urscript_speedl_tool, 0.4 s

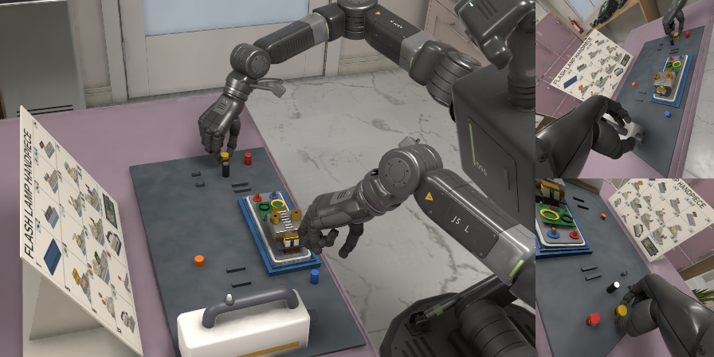R -72 919 1317, 0 100 0, -65 0 -76, 9, tips 15 28 125, 16 59 126, 6 43 74, -10 40 66, -21 39 59. L 128 770 850, 0 100 -1, 93 -1 -36, 25, tips 15 -27 124, 24 -67 125, 6 -67 125, -10 -40 66, -22 -39 59. Camera 950, 2 60 80, 100 -3 0

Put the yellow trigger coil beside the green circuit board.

speedl(in_tool([0.003, 0.001, -0.023, 0.00, 0.00, 0.00]), a=5) # right
rq_move(255) # right
set_thumb([0.002, 0.018, -0.003]) # right
set_index([0.001, -0.014, -0.005]) # right
set_middle([0.000, 0.000, -0.009]) # right
set_ring([0.000, 0.000, -0.009]) # right
set_little([0.002, 0.003, -0.008]) # right
speedl(in_tool([0.000, 0.000, 0.000, 0.00, 0.00, 0.00]), a=5) # left
rq_move(189) # left
set_thumb([0.000, 0.000, 0.000]) # left
set_index([0.000, 0.000, 0.000]) # left
set_middle([0.000, 0.000, 0.000]) # left
set_ring([0.000, 0.000, 0.000]) # left
set_little([0.000, 0.000, 0.000]) # left
